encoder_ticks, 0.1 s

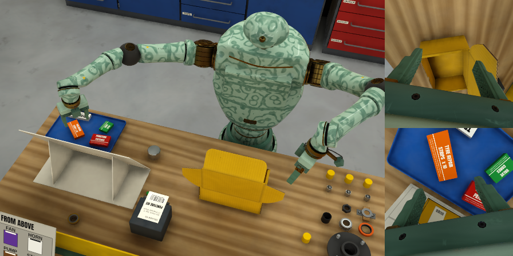R joints 126 67 -123 45 -122 113 -106, 457 -688 112, -12 -12 -99, -69 72 0, 78. L joints 137 38 -119 84 -80 90 -101, 570 199 213, 7 -26 -96, 92 -35 16, 81. Torso joints 251. Base. Camera 1461 48 1359, -65 -16 -75, -25 97 1
3476,2806,650,2561,655,3338,845,78,3603,2478,699,3002,1143,3075,894,81,251,0,0,2048

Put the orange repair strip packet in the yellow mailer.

3450,2817,658,2552,670,3310,844,75,3603,2478,699,3002,1143,3075,895,81,251,0,0,2048
